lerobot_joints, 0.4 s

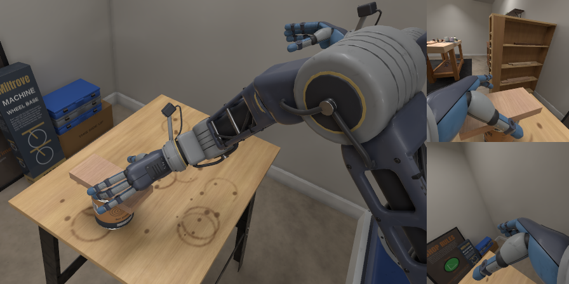R joints 25 -14 4 142 -9 -23 85, 620 -247 376, 88 34 -34, 37 -93 2, 81, tips 13 -10 103, 18 89 104, 3 90 105, -11 90 102. L joints -9 44 13 103 82 -63 24, 807 101 132, 79 8 -60, 6 -100 -6, 81, tips 13 11 103, 22 -112 90, 3 -99 103, -15 -122 82. Torso joints 495. Camera 489 411 614, 28 -70 -65, -87 -48 14
{"right_j1.pos": 25.1, "right_j2.pos": -13.7, "right_j3.pos": 4.1, "right_j4.pos": 141.8, "right_j5.pos": -9.5, "right_j6.pos": -23.3, "right_j7.pos": 85.4, "right_grip.pos": 100, "right_thumb_x.pos": 12.5, "right_thumb_y.pos": -10.3, "right_thumb_z.pos": 103.3, "right_index_x.pos": 17.8, "right_index_y.pos": 89.0, "right_index_z.pos": 104.3, "right_middle_x.pos": 3.3, "right_middle_y.pos": 89.6, "right_middle_z.pos": 105.3, "right_ring_x.pos": -10.6, "right_ring_y.pos": 89.9, "right_ring_z.pos": 102.2, "left_j1.pos": -9.0, "left_j2.pos": 43.8, "left_j3.pos": 13.2, "left_j4.pos": 103.2, "left_j5.pos": 82.1, "left_j6.pos": -62.9, "left_j7.pos": 23.6, "left_grip.pos": 100, "left_thumb_x.pos": 12.7, "left_thumb_y.pos": 10.8, "left_thumb_z.pos": 103.1, "left_index_x.pos": 21.6, "left_index_y.pos": -112.2, "left_index_z.pos": 90.4, "left_middle_x.pos": 3.3, "left_middle_y.pos": -99.3, "left_middle_z.pos": 103.3, "left_ring_x.pos": -15.1, "left_ring_y.pos": -121.5, "left_ring_z.pos": 82.2, "t1.pos": 494.9}

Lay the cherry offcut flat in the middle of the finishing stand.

{"right_j1.pos": 25.1, "right_j2.pos": -13.7, "right_j3.pos": 4.1, "right_j4.pos": 141.9, "right_j5.pos": -9.5, "right_j6.pos": -23.3, "right_j7.pos": 85.4, "right_grip.pos": 100, "right_thumb_x.pos": 12.5, "right_thumb_y.pos": -10.3, "right_thumb_z.pos": 103.3, "right_index_x.pos": 17.8, "right_index_y.pos": 89.0, "right_index_z.pos": 104.3, "right_middle_x.pos": 3.3, "right_middle_y.pos": 89.6, "right_middle_z.pos": 105.3, "right_ring_x.pos": -10.6, "right_ring_y.pos": 89.9, "right_ring_z.pos": 102.2, "left_j1.pos": -9.1, "left_j2.pos": 45.6, "left_j3.pos": 12.9, "left_j4.pos": 101.9, "left_j5.pos": 81.3, "left_j6.pos": -62.7, "left_j7.pos": 24.4, "left_grip.pos": 100, "left_thumb_x.pos": 12.6, "left_thumb_y.pos": 10.3, "left_thumb_z.pos": 103.3, "left_index_x.pos": 21.7, "left_index_y.pos": -117.3, "left_index_z.pos": 85.5, "left_middle_x.pos": 3.4, "left_middle_y.pos": -99.5, "left_middle_z.pos": 103.2, "left_ring_x.pos": -15.0, "left_ring_y.pos": -120.7, "left_ring_z.pos": 82.1, "t1.pos": 494.9}
